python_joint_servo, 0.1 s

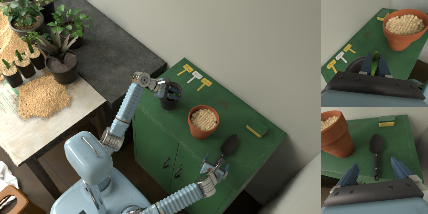R joints 31 -20 17 94 20 53 137, 464 -324 970, 79 22 -57, 27 -96 0, 94. L joints 113 -43 75 54 76 88 105, 565 42 1047, 59 -57 -58, -81 -48 -35, 19. Torso joints 243. Camera -187 -512 2332, 42 37 -83, 71 -71 4
right.servo_j([0.546, -0.343, 0.295, 1.649, 0.354, 0.933, 2.400])
right.gripper.move(0.094)
left.servo_j([1.972, -0.754, 1.313, 0.950, 1.331, 1.533, 1.832])
left.gripper.move(0.019)
torso.move(0.243)

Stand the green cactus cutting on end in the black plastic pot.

left.servo_j([1.987, -0.731, 1.309, 0.964, 1.375, 1.471, 1.932])
left.gripper.move(0.000)
